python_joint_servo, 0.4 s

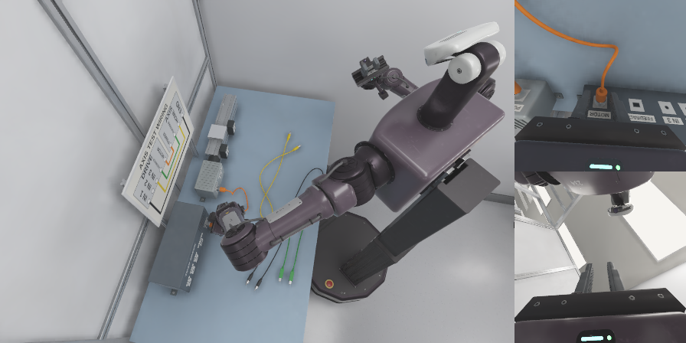R joints -9 27 -5 120 -34 77 -59, 326 -117 1395, -22 51 83, -31 -84 44, 24. L joints 54 83 -108 95 -16 -29 133, 378 531 908, 36 30 -88, -66 76 -1, 34. Torso joints 930. Base. Camera -65 580 2149, 38 -24 -90, -61 -79 -4
right.servo_j([-0.150, 0.478, -0.094, 2.100, -0.585, 1.343, -1.032])
right.gripper.move(0.024)
left.servo_j([0.943, 1.451, -1.888, 1.665, -0.273, -0.502, 2.322])
left.gripper.move(0.034)
torso.move(0.930)
base.move(0.000, 0.000, 0.000)

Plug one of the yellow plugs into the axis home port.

right.servo_j([-0.148, 0.477, -0.095, 2.097, -0.585, 1.342, -1.031])
left.servo_j([0.967, 1.535, -1.835, 1.892, -0.321, -0.588, 2.198])
left.gripper.move(0.025)
